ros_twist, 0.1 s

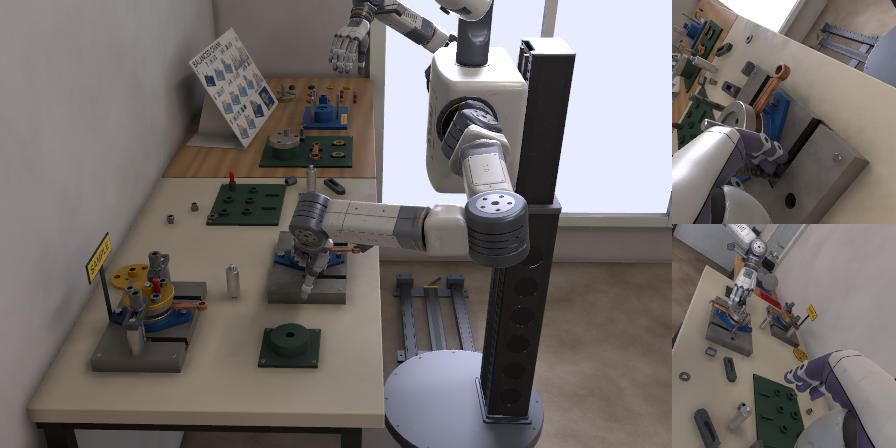R 315 -324 281, 10 29 -95, 33 89 30, 96, tips 15 -12 123, 21 106 124, 4 106 125, -13 107 122, -28 104 102. L 385 356 52, 24 0 -97, 17 98 4, 90, tips 15 6 124, 24 -100 125, 7 -99 125, -10 -40 66, -21 -39 59. Camera 279 1551 842, 4 -88 -48, -100 -4 -1

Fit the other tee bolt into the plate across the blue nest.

right_twist: {linear: {x: 0.000, y: 0.000, z: 0.000}, angular: {x: 0.00, y: 0.00, z: 0.00}}
right_gripper: {position: 0.096}
right_thumb: {thumb_x: 0.000, thumb_y: 0.000, thumb_z: 0.000}
right_index: {index_x: 0.000, index_y: 0.000, index_z: 0.000}
right_middle: {middle_x: 0.000, middle_y: 0.000, middle_z: 0.000}
right_ring: {ring_x: 0.000, ring_y: 0.000, ring_z: 0.000}
right_little: {little_x: 0.000, little_y: 0.000, little_z: 0.000}
left_twist: {linear: {x: -0.003, y: 0.001, z: 0.011}, angular: {x: 0.00, y: 0.00, z: 0.00}}
left_gripper: {position: 0.083}
left_thumb: {thumb_x: 0.000, thumb_y: -0.061, thumb_z: 0.000}
left_index: {index_x: -0.001, index_y: 0.060, index_z: 0.000}
left_middle: {middle_x: -0.001, middle_y: 0.054, middle_z: -0.001}
left_ring: {ring_x: 0.000, ring_y: 0.000, ring_z: 0.000}
left_little: {little_x: 0.000, little_y: 0.000, little_z: 0.000}
